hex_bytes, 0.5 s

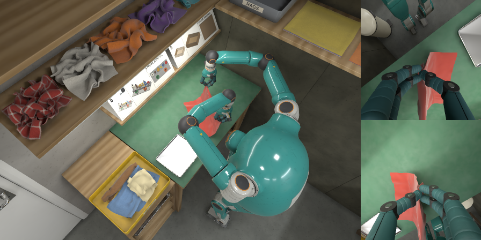R 185 1246 999, -1 100 -1, 96 1 29, 0, tips 0 -6 143, 12 5 145, -12 6 145. L 257 1268 755, 0 100 0, -98 0 -22, 0, tips 0 5 145, 12 -7 145, -12 -5 147. Base. Camera 1422, 1 86 51, 100 -1 0

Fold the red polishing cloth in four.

7FC8E4961800800800FFF8008008008008008008008008007E871E972800800800FFF800800800800800800800800800800800800
